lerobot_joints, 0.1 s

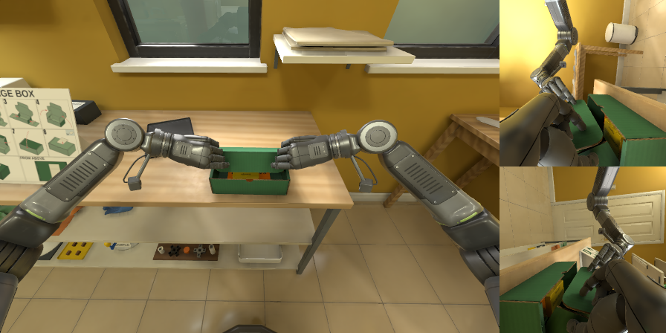R joints 65 45 -45 100 109 -59 -92, 539 -90 922, 57 47 -67, -47 86 20, 22, tips 15 21 124, 15 72 125, 6 44 72, -10 40 64, -21 39 58. L joints 66 44 -46 99 109 -60 -93, 541 89 921, 56 -47 -68, 48 85 -19, 22, tips 15 -21 125, 15 -71 125, 7 -44 70, -10 -40 62, -21 -40 56. Torso joints 189. Base. Head 0 35. Camera 158 0 1276, 72 0 -69, 0 -100 0
{"right_j1.pos": 65.3, "right_j2.pos": 44.9, "right_j3.pos": -45.5, "right_j4.pos": 100.5, "right_j5.pos": 108.5, "right_j6.pos": -58.7, "right_j7.pos": -92.0, "right_grip.pos": 23, "right_thumb_x.pos": 15.1, "right_thumb_y.pos": 20.8, "right_thumb_z.pos": 124.3, "right_index_x.pos": 15.5, "right_index_y.pos": 72.3, "right_index_z.pos": 124.8, "right_middle_x.pos": 6.5, "right_middle_y.pos": 43.5, "right_middle_z.pos": 72.2, "right_ring_x.pos": -9.6, "right_ring_y.pos": 40.4, "right_ring_z.pos": 64.2, "right_little_x.pos": -21.4, "right_little_y.pos": 39.2, "right_little_z.pos": 58.3, "left_j1.pos": 66.2, "left_j2.pos": 44.4, "left_j3.pos": -46.3, "left_j4.pos": 99.2, "left_j5.pos": 109.3, "left_j6.pos": -59.7, "left_j7.pos": -93.0, "left_grip.pos": 23, "left_thumb_x.pos": 15.0, "left_thumb_y.pos": -20.6, "left_thumb_z.pos": 124.6, "left_index_x.pos": 15.2, "left_index_y.pos": -70.6, "left_index_z.pos": 125.2, "left_middle_x.pos": 6.7, "left_middle_y.pos": -44.0, "left_middle_z.pos": 70.2, "left_ring_x.pos": -9.7, "left_ring_y.pos": -40.1, "left_ring_z.pos": 62.2, "left_little_x.pos": -21.2, "left_little_y.pos": -39.6, "left_little_z.pos": 56.2, "t1.pos": 189.1, "forward.pos": 0.0, "left.pos": 0.0, "turn_left.pos": 0.0, "pan.pos": 0.1, "tilt.pos": 35.1}

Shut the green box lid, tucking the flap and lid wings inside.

{"right_j1.pos": 65.4, "right_j2.pos": 44.7, "right_j3.pos": -45.5, "right_j4.pos": 100.3, "right_j5.pos": 108.6, "right_j6.pos": -58.8, "right_j7.pos": -92.0, "right_grip.pos": 26, "right_thumb_x.pos": 14.1, "right_thumb_y.pos": 18.8, "right_thumb_z.pos": 124.3, "right_index_x.pos": 14.4, "right_index_y.pos": 74.3, "right_index_z.pos": 125.0, "right_middle_x.pos": 5.7, "right_middle_y.pos": 43.5, "right_middle_z.pos": 74.0, "right_ring_x.pos": -9.6, "right_ring_y.pos": 40.4, "right_ring_z.pos": 66.7, "right_little_x.pos": -21.5, "right_little_y.pos": 39.2, "right_little_z.pos": 60.1, "left_j1.pos": 66.4, "left_j2.pos": 44.2, "left_j3.pos": -46.3, "left_j4.pos": 99.0, "left_j5.pos": 109.2, "left_j6.pos": -59.8, "left_j7.pos": -93.1, "left_grip.pos": 4, "left_thumb_x.pos": 15.0, "left_thumb_y.pos": -25.6, "left_thumb_z.pos": 123.6, "left_index_x.pos": 15.2, "left_index_y.pos": -66.6, "left_index_z.pos": 124.2, "left_middle_x.pos": 6.6, "left_middle_y.pos": -44.0, "left_middle_z.pos": 67.2, "left_ring_x.pos": -9.7, "left_ring_y.pos": -41.1, "left_ring_z.pos": 60.2, "left_little_x.pos": -21.3, "left_little_y.pos": -40.6, "left_little_z.pos": 54.2, "t1.pos": 189.0, "forward.pos": 0.0, "left.pos": 0.0, "turn_left.pos": 0.0, "pan.pos": 0.1, "tilt.pos": 35.0}
